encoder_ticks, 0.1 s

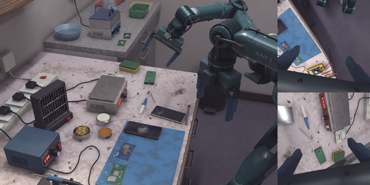R joints 67 119 -54 126 -96 79 -36, 299 -539 215, 37 -34 -87, 64 -58 50, 110. L joints 125 1 -95 72 125 -97 72, 411 -64 307, 0 0 -100, 0 100 0, 110. Torso joints 275. Camera 940 454 819, -41 -73 -55, -87 49 0
2815,3406,1438,3478,961,2945,1639,110,3474,2056,968,2868,3471,947,2867,110,275

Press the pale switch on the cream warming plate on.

done
